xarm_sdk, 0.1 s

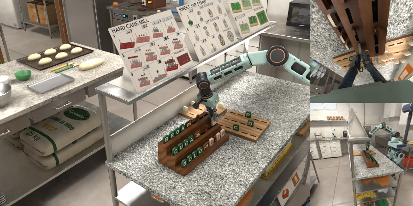R 623 96 134, -2 -41 -91, 100 -4 0, 8. Base. Camera -133 1433 1046, 58 -66 -48, -76 -64 -4
arm.set_servo_cartesian([622.6, 96.5, 133.8, -179.8, 24.3, 87.6])
arm.set_gripper_position(47)
base.move(0.0, 0.0, 0.0)

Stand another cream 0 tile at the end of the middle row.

arm.set_servo_cartesian([622.6, 95.5, 128.8, -179.8, 24.3, 87.6])
arm.set_gripper_position(0)
base.move(0.0, 0.2, 0.0)
